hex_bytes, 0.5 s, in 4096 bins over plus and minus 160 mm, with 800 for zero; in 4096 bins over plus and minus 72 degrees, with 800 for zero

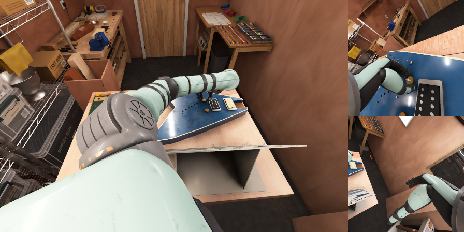R 283 32 125, 0 100 0, 87 0 50, 81, tips 13 -10 103, 18 89 104, 3 90 105. L 162 548 596, 0 100 0, 77 0 -63, 23, tips 13 -22 105, 20 -57 106, 5 -58 106. Base. Head 60 49. Camera 605, 0 75 66, 100 0 0

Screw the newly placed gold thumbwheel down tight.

8008008008008008000008008008008008008008008008008007F38117FB800823FAB8027C97FA7FA8547FA80084A800800800800800800
